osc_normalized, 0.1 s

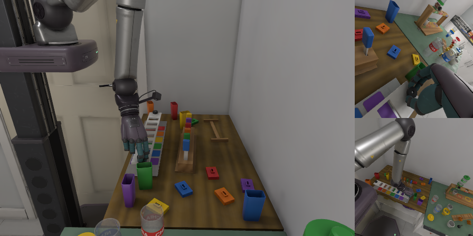R 349 -223 71, 0 0 -100, 33 -94 0, 17, tips 16 32 124, 23 63 125, 6 64 125, -10 43 56, -22 42 51. Camera 438 -843 493, 4 91 -42, 100 -4 1

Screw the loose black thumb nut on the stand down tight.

[0.004, 0.007, 0.000, 0.003, -0.002, -0.274, 0.95, -0.010, -0.020, 0.011, 0.000, 0.000, 0.000, 0.001, 0.011, 0.006, 0.000, 0.000, 0.000, 0.000, 0.000, 0.000]
